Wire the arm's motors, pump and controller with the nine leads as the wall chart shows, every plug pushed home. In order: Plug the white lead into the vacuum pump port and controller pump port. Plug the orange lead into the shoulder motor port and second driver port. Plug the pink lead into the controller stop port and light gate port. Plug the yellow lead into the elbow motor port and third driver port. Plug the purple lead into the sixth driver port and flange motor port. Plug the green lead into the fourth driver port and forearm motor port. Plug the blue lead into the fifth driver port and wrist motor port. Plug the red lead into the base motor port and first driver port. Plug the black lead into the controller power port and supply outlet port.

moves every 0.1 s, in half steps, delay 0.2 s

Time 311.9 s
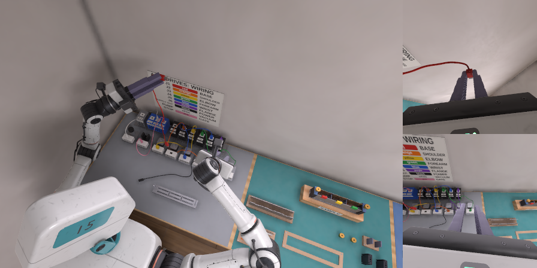C559 R527710346532578554586500449027e548683254 L467645393588479543481402491017e378728363

hold
hold
hold
hold
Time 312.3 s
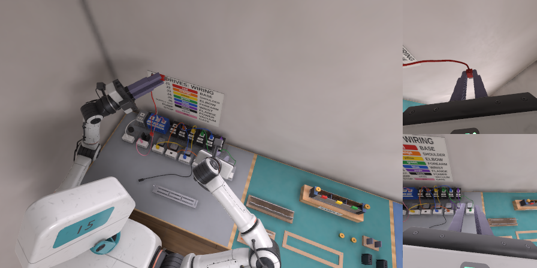C559 R527710346532578554586500449027e548683254 L467645393588479543481402491017e378728363

hold
hold
hold
hold
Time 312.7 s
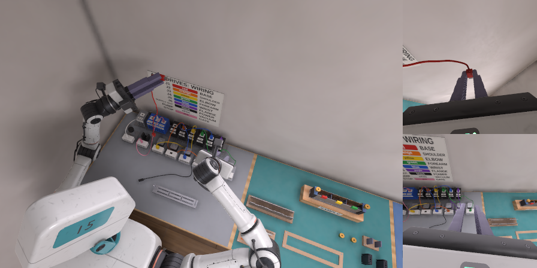C559 R527710346532578554586500449027e548683254 L467645393588479543481402491017e378728363

hold
hold
hold
hold
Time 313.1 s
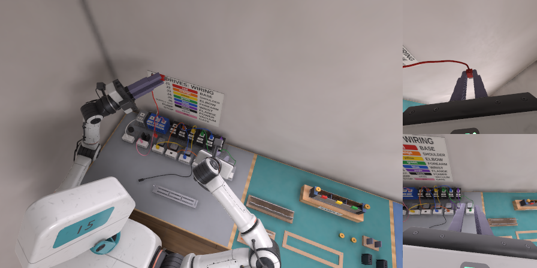C559 R527710346532578554586500449027e548683254 L467645393588479543481402491017e378728363

hold
hold
hold
hold
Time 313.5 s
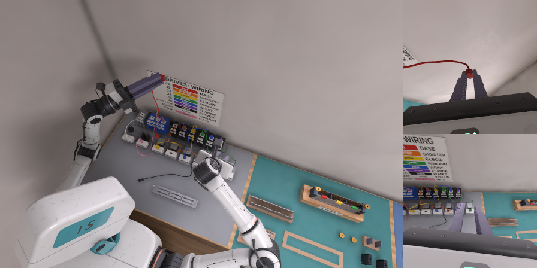C559 R527710346532578554586500449027e548683254 L467645393588479543481402491017e378728363

hold
hold
hold
hold
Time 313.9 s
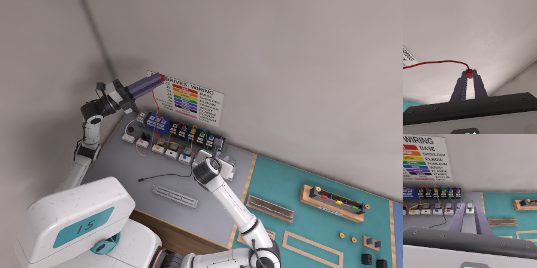C559 R527710346532578554586500449027e548683254 L467645393588479543481402491017e378728363

hold
hold
hold
hold
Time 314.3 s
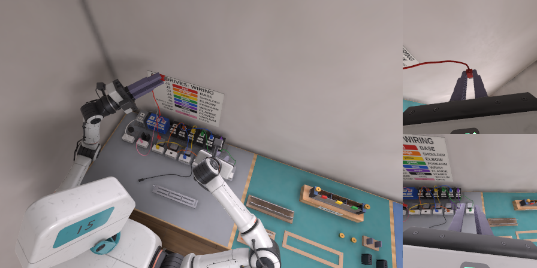C559 R527710346532578554586500449027e548683254 L467645393588479543481402491017e378728363

hold
hold
hold
hold
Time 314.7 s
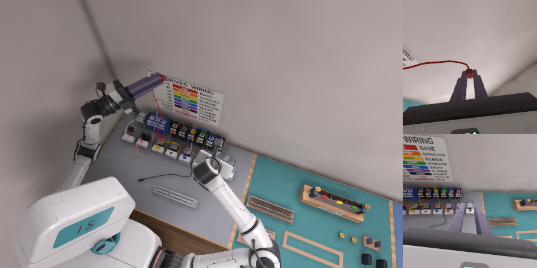C559 R527710346532578554586500449027e548683254 L467645393588479543481402491017e378728363

hold
hold
hold
hold
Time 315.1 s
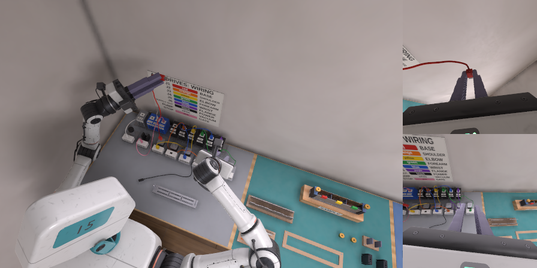C559 R527710346532578554586500449027e548683254 L467645393588479543481402491017e378728363

hold
hold
hold
hold
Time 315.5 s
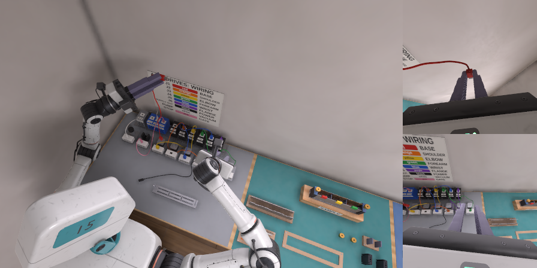C559 R527710346532578554586500449027e548683254 L467645393588479543481402491017e378728363

hold
hold
hold
hold
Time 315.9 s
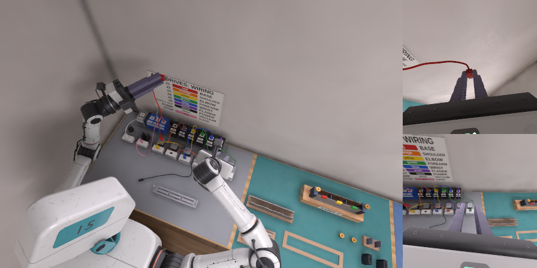C559 R527710346532578554586500449027e548683254 L467645393588479543481402491017e378728363

hold
hold
hold
hold
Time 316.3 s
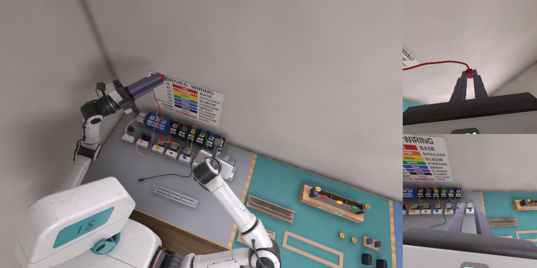C559 R527710346532578554586500449027e548683254 L467645393588479543481402491017e378728363

hold
hold
hold
hold
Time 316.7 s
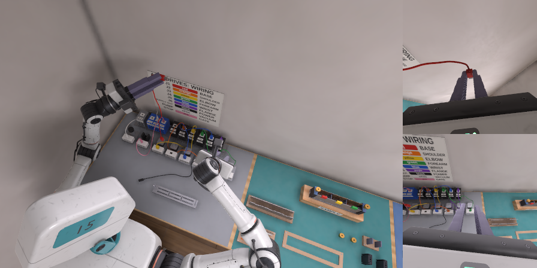C559 R527710346532578554586500449027e548683254 L467645393588479543481402491017e378728363

hold
R486512509500500500511
R469526518501500499500
R447542530504498498500
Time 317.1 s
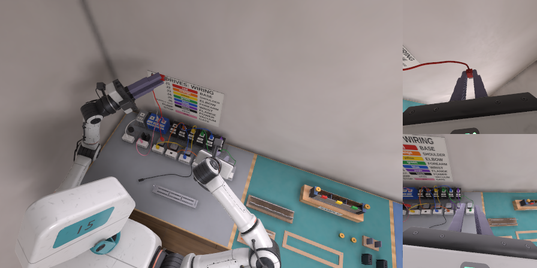C559 R526711347532578554586500449027e548683255 L468645393588479543482402491017e378728363

R430554539506498497500
R425562542506498497500
R423562543508498497500e469488564
R422560545508496497500e462488569
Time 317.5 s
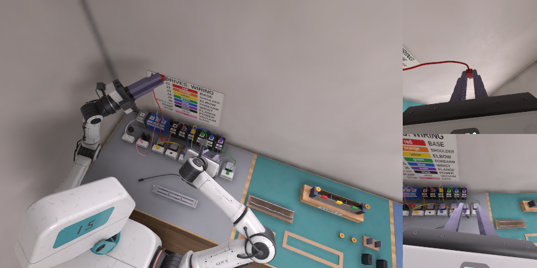C559 R512722355533575557586500450038e545681266 L467645393588479543482402491017e378728363

R421560543508496497500
R422562542508496497500
R423562543508496497500
R423560543510496495500
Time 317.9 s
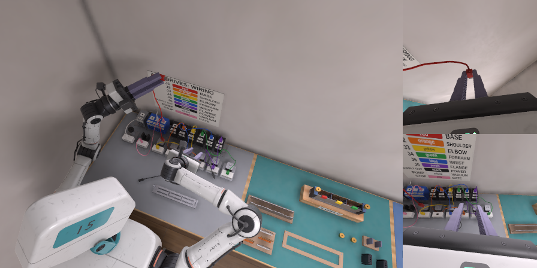C559 R495736365534571562587500452038e535680283 L467645393588479543482402491017e378728363

R423560543510496495500e433514577
R423560543508496497500
R423558543508496497500
R423560543507496496500
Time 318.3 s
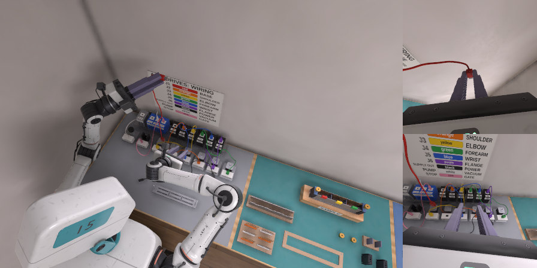C559 R478749375535565567589500454038e521684301 L467645393588479543481402491017e378728363

R423560543507496496500
R422560542508498497500e415542549
R422560542508498497500e413544542
R429556540506496497500
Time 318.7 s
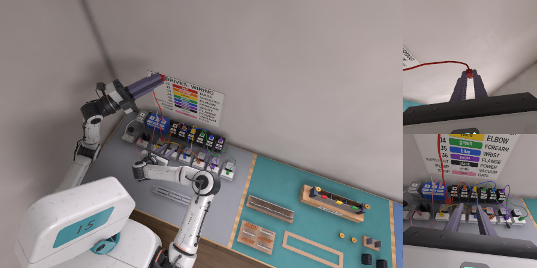C559 R461763384536560571589500455038e502693314 L468645393588479543482402491017e378728363

R439548536504498498500
R457534525
R475522515
R490510507500498500500
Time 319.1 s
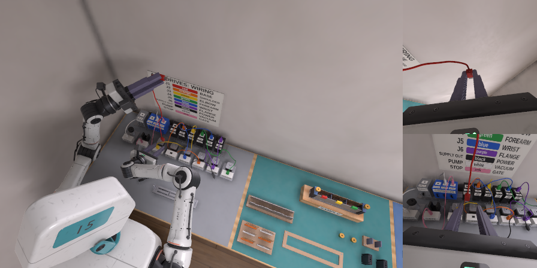C559 R447774392536557573590500456038e487703320 L467645393588479543481402491017e378728363

hold
hold
hold
hold
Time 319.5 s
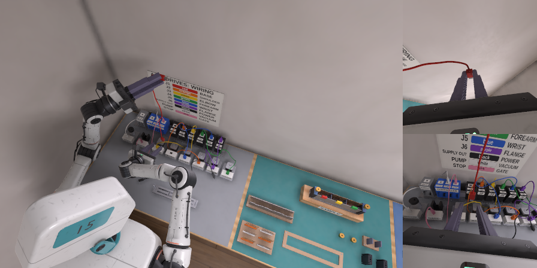C559 R446775392536557574590500456038e486704320 L468645393588479543481402491017e378728363

R507498510
R515500519
R519500524
R518500525
R518500531
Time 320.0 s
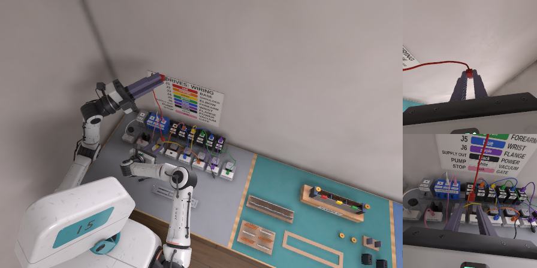C559 R448775395536557574590500456038e488704320 L467645393588479543482402491017e378728363

R518500533
R513500527
R508500518
hold
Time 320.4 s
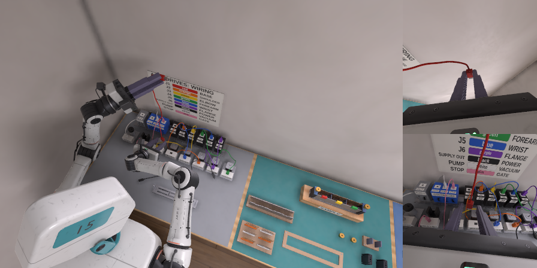C559 R452775402536558574590500456038e489706320 L467645393588479543482402491017e378728363

R501500501
R500500500501500499462
hold
hold
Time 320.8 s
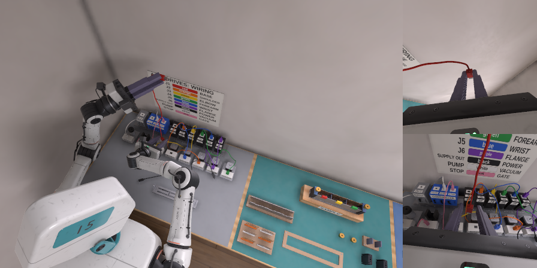C559 R453775403536557574590500456038e489706320 L467645393588479543481402491017e378728363

hold
hold
hold
hold
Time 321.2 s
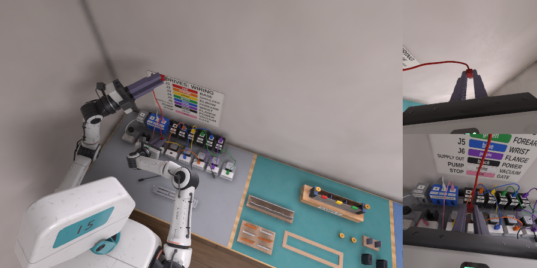C559 R453775404536557574590500456017e488706320 L467645393588479543481402491017e378728363

hold
R507498496 L492508520504494507500
R515494493499498501500 L483522544509488517500
R525494488e529480492 L472544570516482532500
R529498484499498501500 L468564589521476545500
R526510484499498501500 L467574587521474553500
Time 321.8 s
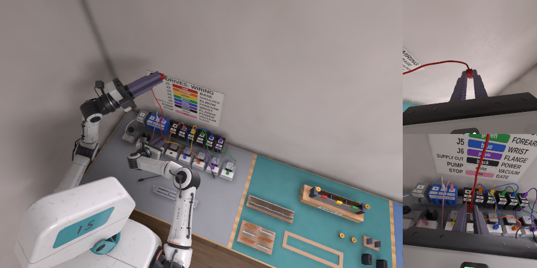C559 R456774402535558574590500457017e492704319 L464650402586487549496402482017e373726363

R519522488496498502500 L469578576521476556500
R513528493496498502500 L473578563520480557500
R510530495497498500500 L475576556519482559500
R506532497499496501500 L476572552517486560500
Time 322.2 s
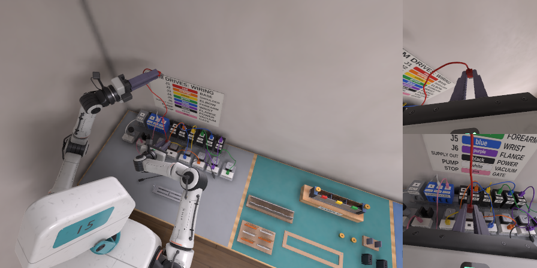C559 R460778399533559573591500459017e498704318 L458667419576512563539413469017e365720364

R503532497499496501500 L476574549514488563500
R503532497497498500500 L476576546512492563500
R501534499497498500500 L476578546509496563500
R500536500497496503500 L474582547507498565500
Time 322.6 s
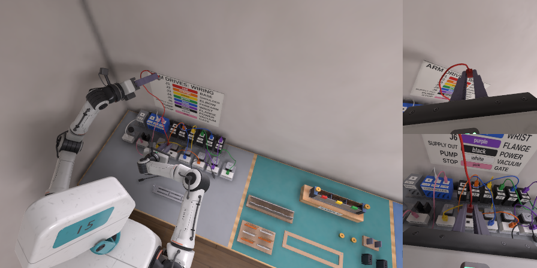C559 R461785398531561573592500461017e499708319 L453683430559536573576445465017e363713364

R500536500 L474584547506500564500
R501538499499498501500e494518503 L474584547503502558500
R500536500 L474580547500502550500
R500528500 L481558537499502530500
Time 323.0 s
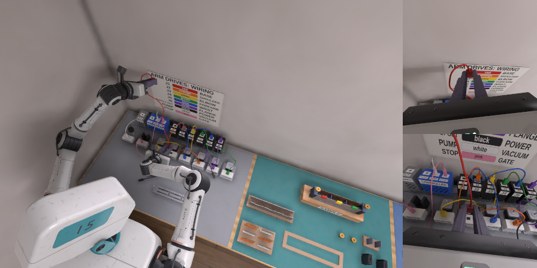C559 R461792398529562573593501462017e499712319 L448699440539554575592483464017e368708364

R499518499 L491534521
L496516507
L499504501
R500500500
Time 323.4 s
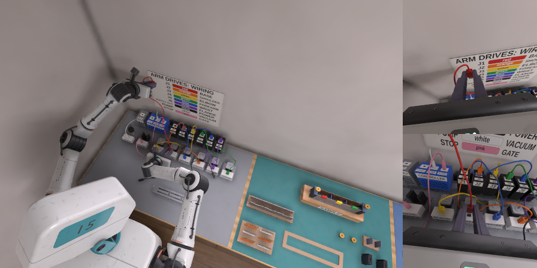C559 R461797398529562573593501463017e498715319 L444711447530560574593500463017e369709364

hold
hold
R503504500 L500500500
R506508500501498499500
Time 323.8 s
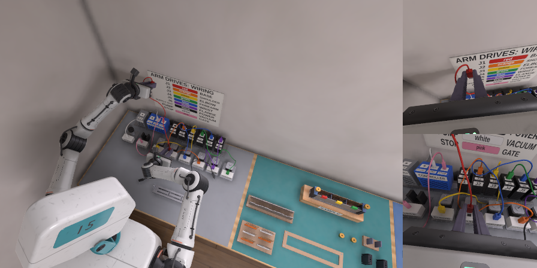C559 R461797398529562573593501463017e498715319 L444711447530560574593500463017e369709364

R506510500
R501510499
R500510500
R500512500
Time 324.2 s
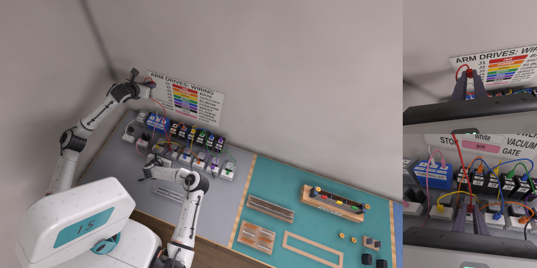C559 R462799398528562573593500464017e499716319 L444711447530560574593500463017e369709364

R500512500
R500510500
R500510500
R500512500
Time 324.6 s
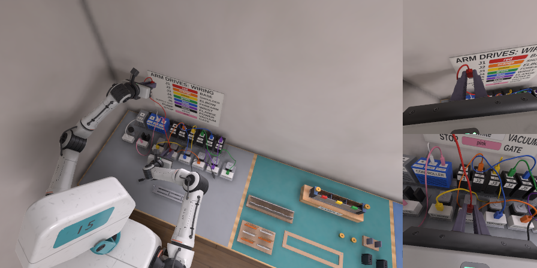C559 R462801398528562573593500464017e498718319 L444711447530560574593500463017e369709364

R500514500
R500516500
R500516500
R501518501
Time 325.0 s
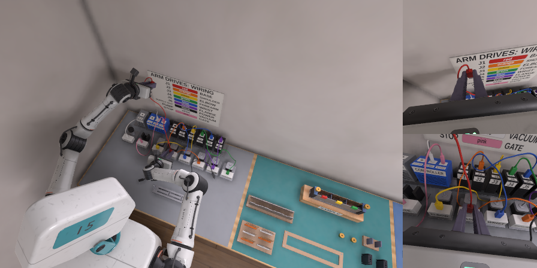C559 R462803398529561574593500464017e497720319 L444711446530560574593500463017e369709364

R501522501
R501526501
R501530501
R500526500
